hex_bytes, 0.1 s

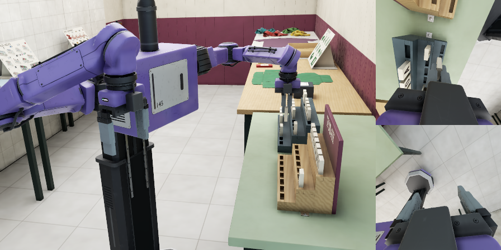R -148 318 786, 0 100 0, -58 0 -81, 94. L 374 478 1454, 0 100 1, -98 0 22, 11. Base. Camera 648, -1 34 94, 100 4 0

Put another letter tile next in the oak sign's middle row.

8008008008008008000009287E1819800800800FFF800800800
